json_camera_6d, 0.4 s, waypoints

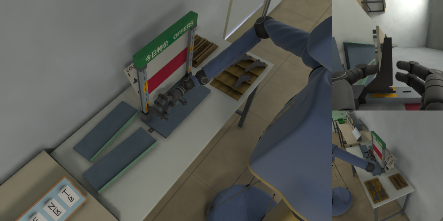R -46 10 1521, -66 62 -42, -9 -62 -78, 41, tips 0 -34 159, 15 30 160, -15 30 160. Base. Camera 1399, -1 -58 -81
{"arm": {"position": [-0.046, 0.010, 1.521], "rotation": [0.749, 0.476, -0.460, -0.086, -0.619, -0.780], "gripper": 0.041, "thumb": [0.000, -0.034, 0.159], "index": [0.015, 0.030, 0.160], "middle": [-0.015, 0.030, 0.160]}, "base": [0.000, 0.000, 0.000]}

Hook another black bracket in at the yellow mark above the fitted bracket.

{"arm": {"position": [0.076, -0.058, 1.596], "rotation": [0.515, 0.508, -0.690, -0.365, -0.599, -0.713], "gripper": 0.040, "thumb": [0.000, -0.031, 0.159], "index": [0.015, 0.030, 0.160], "middle": [-0.015, 0.030, 0.160]}, "base": [0.000, 0.000, 0.000]}
